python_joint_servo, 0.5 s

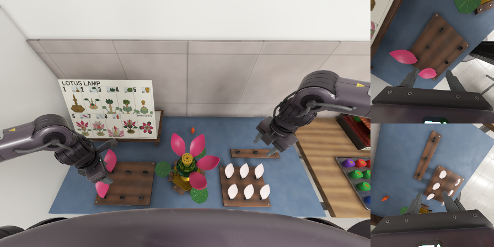R joints 124 67 -135 123 -72 4 21, 384 -300 230, 0 0 -100, -86 -51 0, 52. L joints 101 81 -126 130 -69 -15 80, 307 311 157, 1 0 -100, -83 -56 -1, 71. Torso joints 831. Base. Head 0 54. Camera 128 0 740, 58 0 -81, 0 -100 0
right.servo_j([2.158, 1.161, -2.352, 2.142, -1.252, 0.064, 0.362])
right.gripper.move(0.052)
left.servo_j([1.769, 1.419, -2.196, 2.275, -1.213, -0.258, 1.391])
left.gripper.move(0.071)
torso.move(0.831)
base.move(0.000, 0.000, 0.000)
head.move(0.000, 0.946)

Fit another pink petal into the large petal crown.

right.servo_j([2.156, 1.158, -2.352, 2.139, -1.251, 0.065, 0.362])
left.servo_j([1.638, 1.574, -2.198, 2.170, -1.091, -0.307, 1.977])
head.move(0.002, 0.946)
